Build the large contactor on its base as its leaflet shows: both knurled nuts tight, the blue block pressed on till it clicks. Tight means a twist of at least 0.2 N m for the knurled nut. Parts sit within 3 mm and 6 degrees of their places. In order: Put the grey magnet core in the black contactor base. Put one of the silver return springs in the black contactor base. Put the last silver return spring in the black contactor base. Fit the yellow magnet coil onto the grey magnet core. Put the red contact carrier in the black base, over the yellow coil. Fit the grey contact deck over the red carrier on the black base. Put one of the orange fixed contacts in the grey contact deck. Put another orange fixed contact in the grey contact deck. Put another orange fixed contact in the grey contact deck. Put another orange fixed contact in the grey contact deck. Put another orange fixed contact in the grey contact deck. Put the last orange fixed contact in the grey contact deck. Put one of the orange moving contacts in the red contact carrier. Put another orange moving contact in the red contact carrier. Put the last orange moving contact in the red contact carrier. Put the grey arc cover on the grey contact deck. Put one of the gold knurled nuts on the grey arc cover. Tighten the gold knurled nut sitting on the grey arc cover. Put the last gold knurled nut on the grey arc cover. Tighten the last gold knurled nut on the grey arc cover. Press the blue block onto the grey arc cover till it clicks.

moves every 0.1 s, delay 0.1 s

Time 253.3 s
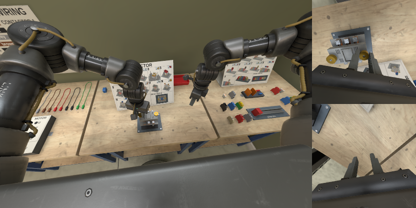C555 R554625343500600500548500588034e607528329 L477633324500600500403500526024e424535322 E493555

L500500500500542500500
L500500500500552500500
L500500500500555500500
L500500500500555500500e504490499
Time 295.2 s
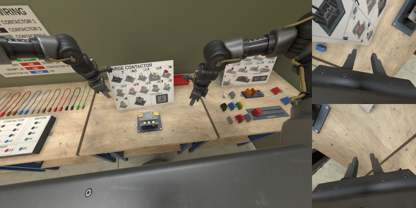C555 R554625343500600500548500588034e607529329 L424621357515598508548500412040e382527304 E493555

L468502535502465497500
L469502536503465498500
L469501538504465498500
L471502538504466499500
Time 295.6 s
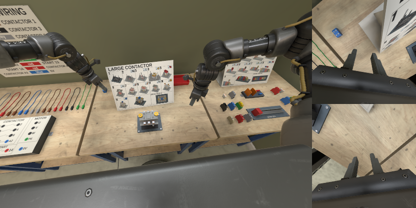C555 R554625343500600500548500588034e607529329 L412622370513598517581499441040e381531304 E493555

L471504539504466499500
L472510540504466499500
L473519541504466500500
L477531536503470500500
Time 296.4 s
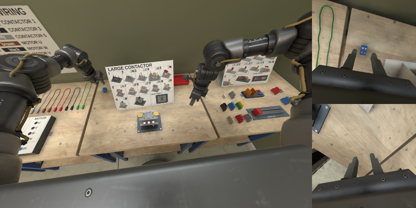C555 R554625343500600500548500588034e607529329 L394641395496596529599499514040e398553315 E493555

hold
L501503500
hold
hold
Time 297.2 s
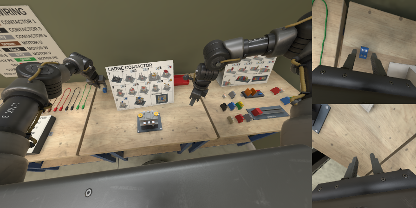C555 R554625343500600500548500588034e607529329 L395649396496596529599500514040e402560317 E493555

L501519500
L500514499
hold
L500502500
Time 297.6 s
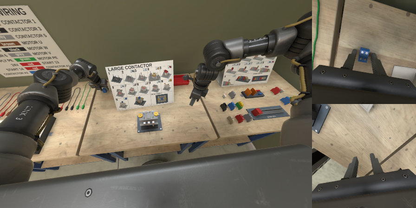C555 R554625343500600500548500588034e607529329 L395657395496596529599500514040e407567317 E493555

hold
hold
hold
L499500500501500501471
hold
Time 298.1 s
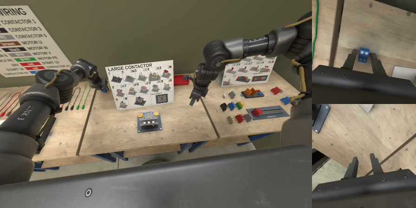C555 R554625343500600500548500588034e607529329 L395657396496596529599500514040e407568317 E493555

L500500500500500500500
L501499500
hold
hold
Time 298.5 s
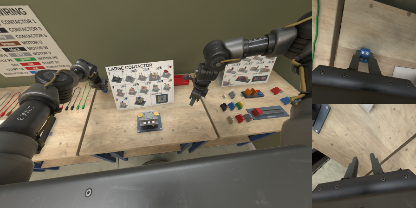C555 R554625343500600500548500588034e607529329 L395657396496595530599500514023e408568317 E493555

L500494499
L500483499
L502475492500500498500
L509473480501500496500
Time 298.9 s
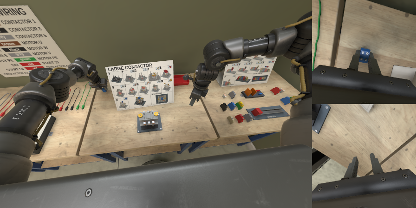C555 R554625343500600500548500588034e607529329 L395654396496595530599500514023e405565317 E493555

L515473468502500494500
L521472459502500492500
L524473454502500492500
L526472453501499493500
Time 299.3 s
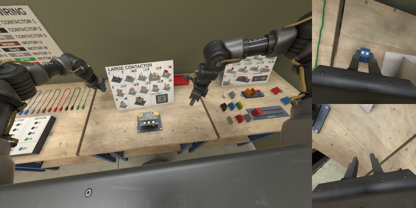C555 R554625343500600499548500588034e607529329 L402641382504594533599491514023e378552304 E493555

Re500499500 L527475453499498497500e475482480
L530477454497496503500
L534480457496494507500
L539483460496495507500
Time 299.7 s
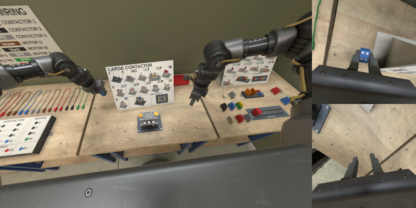C554 R554625343500600499548500588034e607528329 L412632365505594533598489517023e372546298 E493555

L543486465496497506500
L549489468497499504500e538475525
L551492472498500502500e543472525
L554494474499501501500e548472524
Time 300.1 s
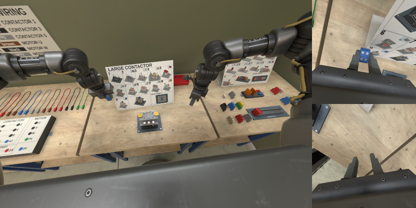C555 R554625343500600499548500588034e607528329 L432625349495595529598498522023e386535308 E493555

L555496475499502500500e551479522
L555497476499503500500e552484520
L555498476500503500500e554490518
L554498477500503500500e559485514
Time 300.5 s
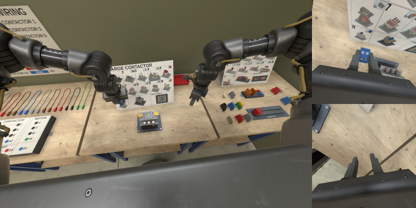C555 R554625343500600500548500588034e607528329 L451624341495596529598499520023e402529315 E493555

L554498477500503500500e562484510
L554497476500503500500e562489506
L551499477500503500500
L545502480
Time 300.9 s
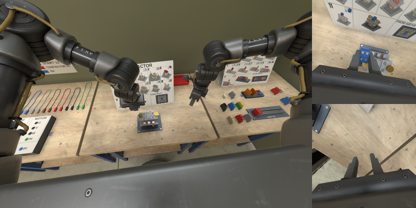C555 R554625343500600500548500588034e606529329 L477623330496595529599500515023e432524320 E493555

L533508485500502500500
L518514492500501500500
L505514497
L500508500
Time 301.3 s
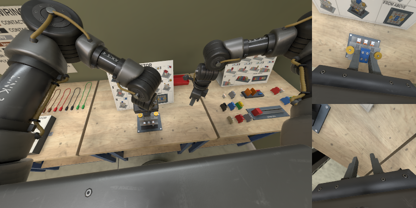C555 R554625343500600500548500588034e606528329 L488627325496596529599500513023e443528321 E493555

hold
hold
hold
L501503500
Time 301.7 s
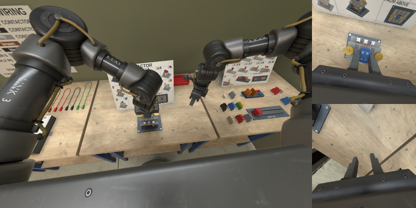C555 R554625343500600500548500588034e607528329 L488628325496596529599500513023e443529321 E493555

L501506500
L500508500
L500508500
hold
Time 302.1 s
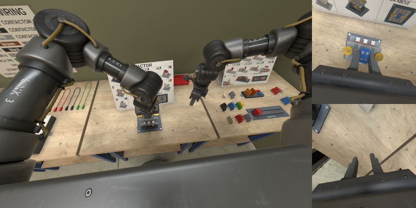C555 R554625343500600500548500588034e607528329 L489630325496596529599500513023e444531322 E493555

hold
L500500500
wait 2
L499504500
L499509500
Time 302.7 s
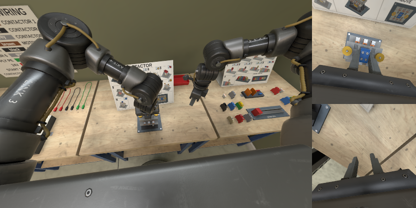C555 R554625343500600500548500588034e607528329 L489631325496595530599500513023e444532322 E493555

L499513500
L499517500
hold
hold
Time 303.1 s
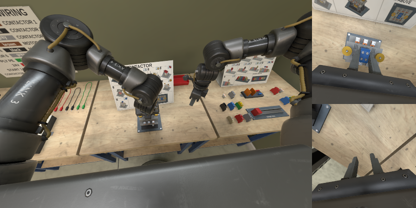C554 R554625343500600500548500588034e607529330 L489632326496595531599500513023e444533323 E493555

R500501503500500500500 L499517500498501500500
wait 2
R499500502 L499511500
L499506500
L499501500
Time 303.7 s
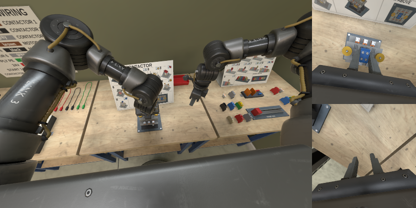C554 R554625343500600500548500588034e607529330 L489632326496595531599500513023e444532323 E493555

L500497500
hold
L500496500
hold
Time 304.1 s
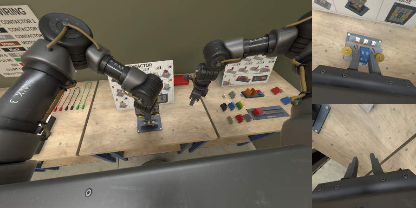C555 R554624343500600500548500588034e607528329 L489631325496595530599500513023e444532322 E493555

hold
L500496500499500500510
hold
hold
hold
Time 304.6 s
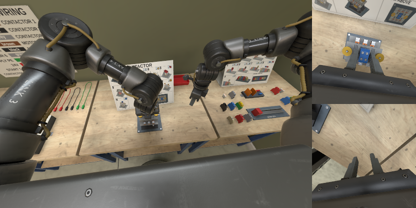C555 R554625343500600500548500588034e607528329 L489631325496595530599500513033e444532322 E493555

L499499499
L499488500
L497474500e494475495
L487465500498500500500e484460491
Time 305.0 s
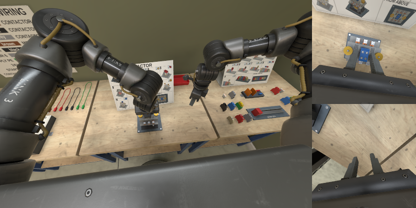C555 R554625343500600500548500588034e607528329 L488625325496595530599500513033e443527321 E493555

L475463499496500500500e471454488
L459472499495500499500e452467489
R499500500 L449485500494500499500e440485491
L443497501493500499500e434499491
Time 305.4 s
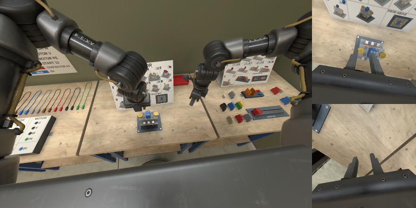C554 R554625343500600500548500588034e606528329 L473614325497597524599500513033e425513317 E493555

L443504501492500499500e432510490
L444508500492500499500e434517487
L445509500493500500500e439517484
L444510500493500500500e446514480
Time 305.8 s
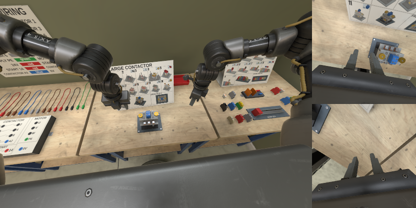C555 R554625343500600500548500588034e607528329 L453616325499599514599499513033e405517312 E493555

L444511500493500500500e449511477
L445512500493500499500e453512475
L449513500493500499500e460512476
L458514500495500500500
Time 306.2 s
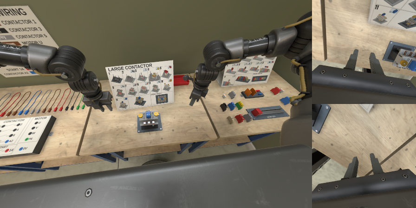C555 R554625343500600500548500588034e607529329 L431621325500600504599499512033e383522303 E493555

L472512500497500500500
L487507500
hold
L501500500
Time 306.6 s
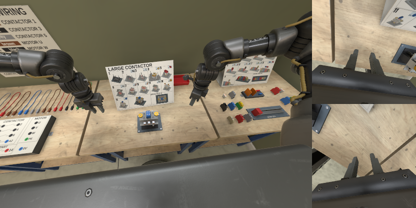C555 R554625343500600500548500588034e607528329 L420625325501600500599499512033e374526297 E493555

hold
hold
hold
hold
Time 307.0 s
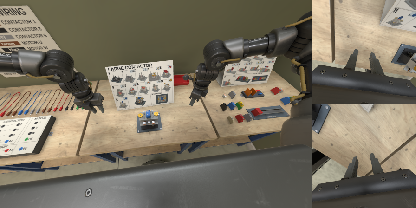C555 R554625343500600500548500588034e607528329 L421625325500600500599500512033e374526297 E493555

L500500500
hold
hold
hold
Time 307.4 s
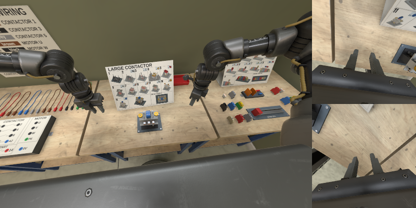C555 R554625343500600500548500588034e607528329 L420625325500600500599500512033e374526297 E493555

hold
hold
hold
hold
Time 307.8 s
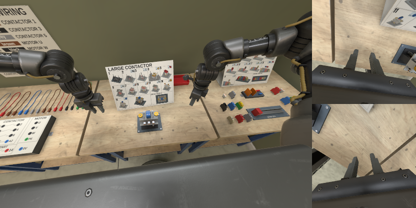C555 R554625343500600500548500588034e607528329 L420625325500600500599500512033e374526297 E493555

done
